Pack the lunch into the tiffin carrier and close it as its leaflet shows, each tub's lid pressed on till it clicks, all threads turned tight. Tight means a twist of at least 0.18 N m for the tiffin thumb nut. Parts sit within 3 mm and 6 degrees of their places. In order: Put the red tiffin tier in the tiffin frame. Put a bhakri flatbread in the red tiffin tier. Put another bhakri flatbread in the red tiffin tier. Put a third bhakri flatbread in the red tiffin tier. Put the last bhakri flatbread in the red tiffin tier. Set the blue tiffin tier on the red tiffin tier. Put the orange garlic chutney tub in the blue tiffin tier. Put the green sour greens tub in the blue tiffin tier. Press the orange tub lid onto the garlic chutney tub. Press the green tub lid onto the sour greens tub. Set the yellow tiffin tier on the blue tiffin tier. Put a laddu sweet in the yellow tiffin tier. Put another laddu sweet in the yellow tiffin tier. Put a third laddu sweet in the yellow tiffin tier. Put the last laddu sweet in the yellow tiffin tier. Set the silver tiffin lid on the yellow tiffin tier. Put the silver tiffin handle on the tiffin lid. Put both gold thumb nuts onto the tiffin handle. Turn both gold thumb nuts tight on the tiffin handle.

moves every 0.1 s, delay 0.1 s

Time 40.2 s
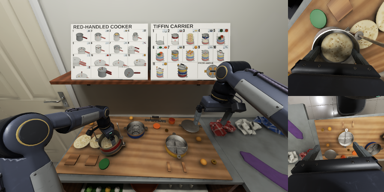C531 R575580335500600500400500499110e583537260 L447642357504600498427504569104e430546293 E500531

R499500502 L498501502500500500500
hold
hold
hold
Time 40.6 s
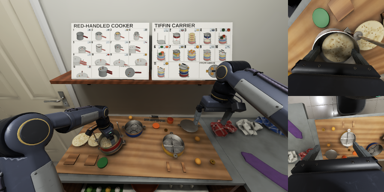C531 R575580335500600500400500499110e584537259 L448642357505600497427506568104e431545291 E500531

hold
L498501501
hold
L499500500
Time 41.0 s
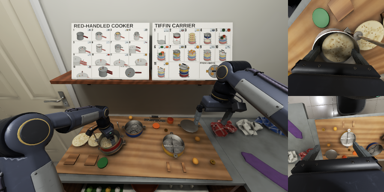C531 R576580335500600500400500499110e584537259 L448642357504600497427505568104e431545291 E500531

L500500499
L501499499500501500500
L501499499500501500490
L501499499500501500490
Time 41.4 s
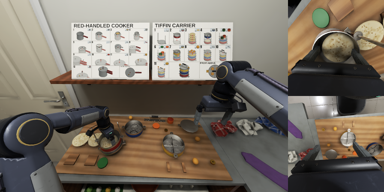C531 R576580335500600500400500499110e584537259 L448642356504600497427505568104e431545291 E500531

L501499499500501500490
hold
L501499500500500500507
R499500499
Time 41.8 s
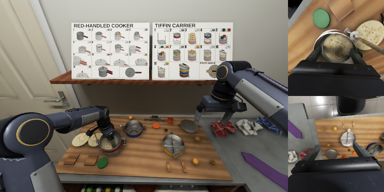C531 R576580335500600500400500499110e584537259 L448642356504600497428505569093e431545291 E500531

hold
hold
L500499501
L500499501501501499511
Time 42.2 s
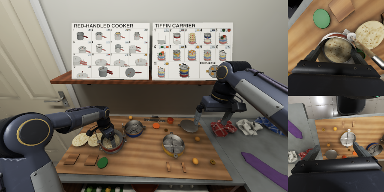C531 R575580335500600500400500499110e584537259 L448642356503600497427505568099e432545291 E500531

L502498500
L501499501
L506499497501501502500
L511499493
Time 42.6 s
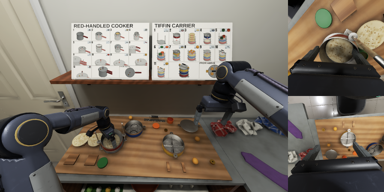C531 R575580335500600500400500499110e584537259 L449642355505600497427506568109e432545290 E500531

L512502492502501502500
L511506493502500502500
L506509495502500502500
L502510498501500502500
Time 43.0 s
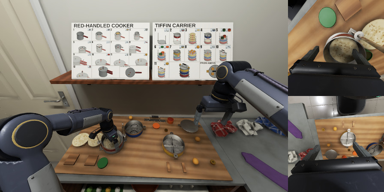C531 R575580335500600500400500499110e584537259 L454644352502600499427502569110e434544289 E500531

L500509499
L500510499500500500490
hold
hold
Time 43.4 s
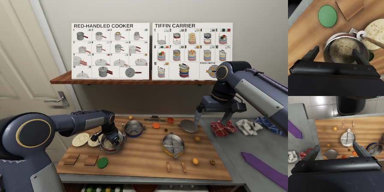C531 R575580335500600500400500499110e584537259 L454646353499600502427498568110e434544290 E500531

hold
L501506498
hold
hold
hold
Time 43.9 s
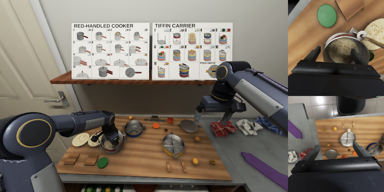C531 R575580335500600500400500499110e584537259 L454646353499600502427497568100e434544290 E500531

L501498498
L502493497498501499460
L505493495501504501500
L509496491504508503460
L512501490506509505500
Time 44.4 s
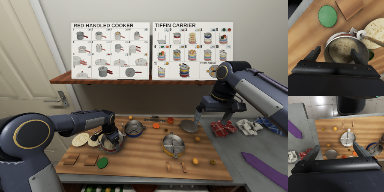C531 R575580335500600500400500499110e584537258 L455644351498600503430496571100e435542287 E500531

L512505490507509506500
L510506491507509505460
L509506492506508504460
L505503495504505503470
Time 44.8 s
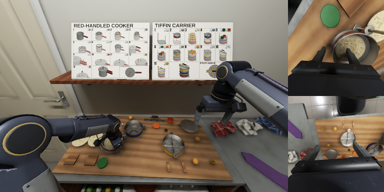C531 R575580335500600500400500499110e584537259 L460647348491599513441484579060e438540284 E500531

L502501498
hold
L500500499500500500460
hold
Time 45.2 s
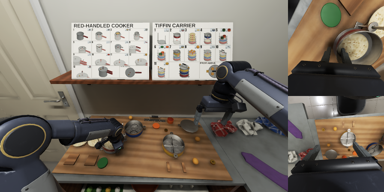C531 R575580335500600500400500499110e584537259 L461647347489598516443481580023e438540284 E500531

hold
hold
hold
hold
L503499496
